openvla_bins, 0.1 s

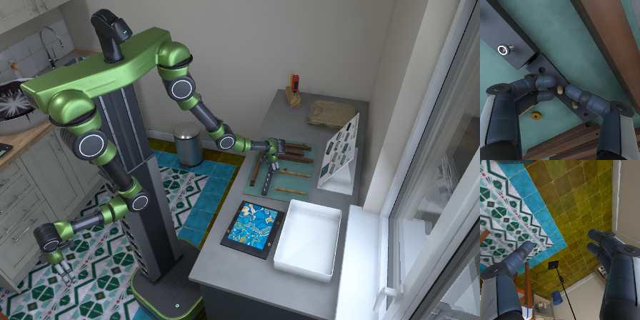R -700 465 1379, 20 89 41, 74 13 -66, 84, tips 0 -51 146, 12 50 147, -12 50 147. L 183 56 2050, 4 74 67, -49 -57 65, 13, tips 0 16 130, 12 -15 131, -12 -15 131. Base. Camera 1443, -3 -74 -67

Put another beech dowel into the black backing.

128 128 128 128 128 128 170 128 128 128 128 128 128 128 128 128 128 128 129 128 128 128 27 128 128 128 128 128 128 128 128 128 128 128 128
